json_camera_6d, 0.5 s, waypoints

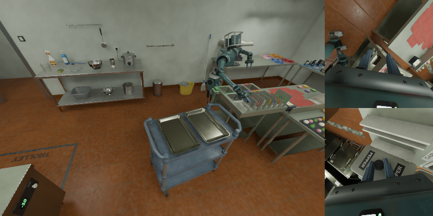R 1000 -77 1495, 72 69 12, -17 1 98, 27. L 1416 -660 2096, 21 90 39, 62 18 -77, 42. Base. Camera 1882, 3 -76 -64
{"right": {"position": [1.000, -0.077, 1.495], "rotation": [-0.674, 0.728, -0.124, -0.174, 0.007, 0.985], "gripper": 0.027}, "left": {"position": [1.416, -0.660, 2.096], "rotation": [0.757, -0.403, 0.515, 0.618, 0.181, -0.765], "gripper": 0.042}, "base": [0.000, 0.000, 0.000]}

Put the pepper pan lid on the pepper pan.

{"right": {"position": [0.981, -0.154, 1.542], "rotation": [-0.778, 0.537, -0.325, -0.383, 0.003, 0.924], "gripper": 0.000}, "left": {"position": [1.416, -0.660, 2.096], "rotation": [0.757, -0.402, 0.515, 0.618, 0.181, -0.765], "gripper": 0.042}, "base": [0.000, 0.000, 0.000]}
